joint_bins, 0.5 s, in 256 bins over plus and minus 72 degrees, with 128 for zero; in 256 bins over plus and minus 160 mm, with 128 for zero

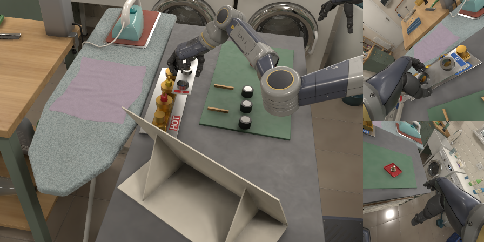R joints 47 68 -71 118 45 -97 55, 467 -159 200, 0 0 -100, 100 0 0, 96, tips 15 -12 123, 21 106 124, 4 106 125, -13 107 122, -28 104 102. L joints 44 75 -78 66 38 -75 61, 654 374 132, 2 2 -100, -78 -63 -3, 53, tips 15 -12 124, 24 -79 126, 6 -79 125, -10 -42 56, -22 -42 51. Torso joints 658. Base. Camera -121 1122 893, 54 -51 -67, -67 -74 3

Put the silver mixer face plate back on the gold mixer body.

128 128 128 128 128 128 128 255 128 128 128 128 128 128 128 128 128 128 128 128 128 128 128 118 130 130 99 133 143 116 100 128 128 128 128 128 128 128 128 128 128 128 128 128 128 128 128 128 128 128
